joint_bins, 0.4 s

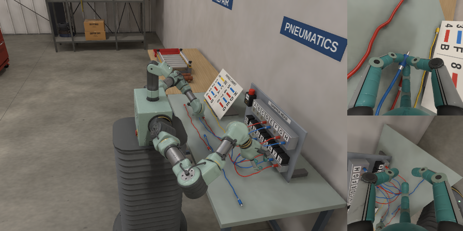R joints 144 85 -117 123 -124 95 10, 451 -431 328, 61 0 -79, -79 0 -61, 32, tips 0 -24 146, 21 12 147, -20 12 147. L joints 85 57 -121 113 77 -119 2, 453 494 35, 24 73 -64, 20 60 77, 10, tips 0 11 142, 14 -3 144, -14 -4 144. Torso joints 402. Base. Camera -137 -1227 1112, 19 83 -52, 98 -20 4

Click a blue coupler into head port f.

128 128 128 128 128 128 128 56 128 128 128 128 128 128 128 128 128 133 130 129 132 134 122 128 0 128 128 128 128 128 128 128 128 128 128 128 128 128
